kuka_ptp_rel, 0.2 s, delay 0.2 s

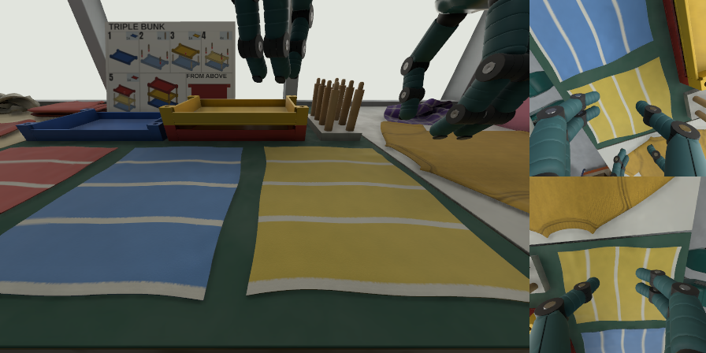R joints 92 72 -53 131 -84 96 82, 388 -182 100, 0 1 -100, -100 3 0, 50, tips 0 -34 145, 12 33 147, -12 33 147. L joints 126 41 -78 107 -75 88 67, 404 -19 147, -1 0 -100, 90 -43 -1, 50, tips 0 34 146, 12 -33 147, -12 -33 147. Torso joints 396. Base. Head 0 32. Camera 187 0 144, 85 0 -53, 0 -100 0

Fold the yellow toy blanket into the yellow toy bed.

R: PTP_REL {A1 -1.17, A2 -0.22, A3 -0.65, A4 0.17, A5 -1.58, A6 -0.77, A7 -0.09}
L: PTP_REL {A1 -1.18, A2 -1.13, A3 -1.65, A4 0.70, A5 -1.95, A6 -1.91, A7 7.09}
L: GRIP(50.1)
